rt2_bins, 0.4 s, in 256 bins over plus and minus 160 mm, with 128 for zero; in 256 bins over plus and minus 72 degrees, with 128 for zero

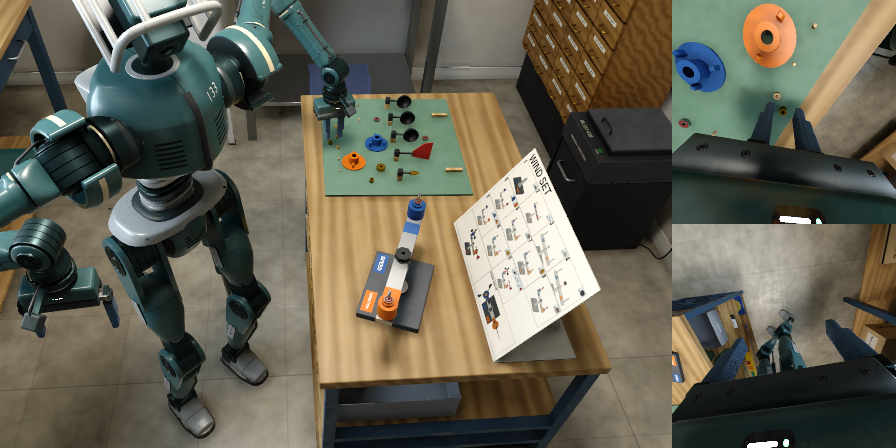R 257 -387 300, 0 -1 -100, -62 -78 0, 110. L 57 527 65, 1 1 -100, -53 -85 -2, 27. Base. Camera 931 -548 1182, -42 53 -74, 76 65 4

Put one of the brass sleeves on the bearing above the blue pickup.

0 128 128 128 128 128 128 0 116 133 124 128 128 129 193 128 128 128
